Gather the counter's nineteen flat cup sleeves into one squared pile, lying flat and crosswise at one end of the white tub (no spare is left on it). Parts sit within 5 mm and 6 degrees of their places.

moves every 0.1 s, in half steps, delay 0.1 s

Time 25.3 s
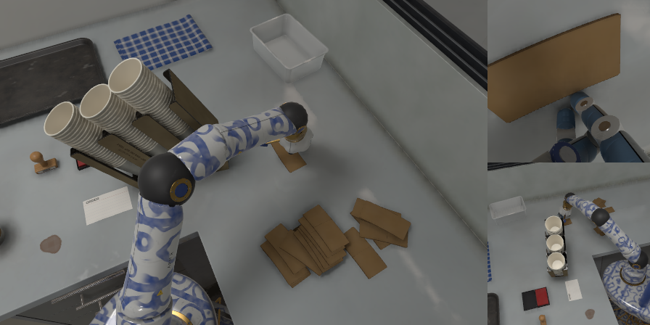C559 R531704384519593532536463586025t500534630i508508654m485507655e460622313

R457500474493500505500i506501501
R455500463491500504500i508502502
R455500456489500505500i508502501
R460500450490500507500m502499500
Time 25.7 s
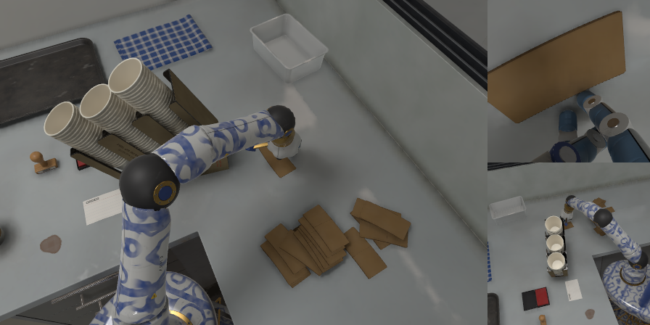C559 R521703377516595527537469587030t500534630i513513655m485508655e455617308

R469500446490500507500m500500501
R477500443491502504500i507500502
R483500444492506503500
R479500446495512503500m500499500
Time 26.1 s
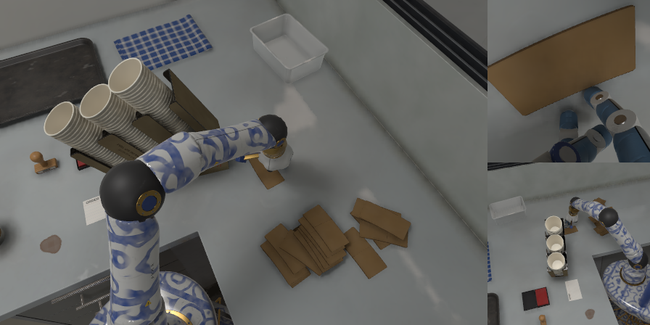C559 R516703365513597522539474588036t500534630i520518657m485508656e451611301

R475502447497518502500i499495500e472480474
R472502449497522500500
R468502451497524500500i496494499m504497498
R467502453497522500500i494492498m500500499
